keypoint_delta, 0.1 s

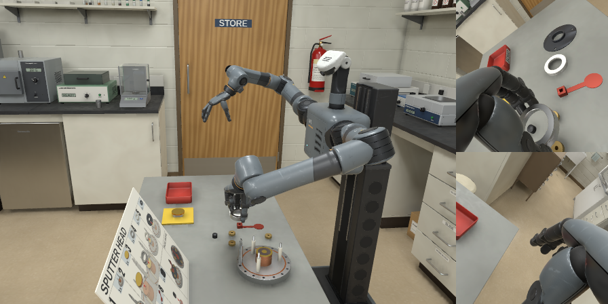R -47 391 1618, -1 100 1, -99 -1 -10, 96, tips 17 -13 122, 29 106 123, 6 107 125, -18 107 121. L 44 560 1012, -1 100 0, 34 1 -94, 51, tips 17 -10 123, 26 -78 125, 6 -77 124, -13 -42 57. Base. Camera 681, 1 33 95, 100 -2 0

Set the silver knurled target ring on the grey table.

R500500500500500500500500500 L473523541473500512528500490t501484498i499508499m500509498r500501500 B500500500
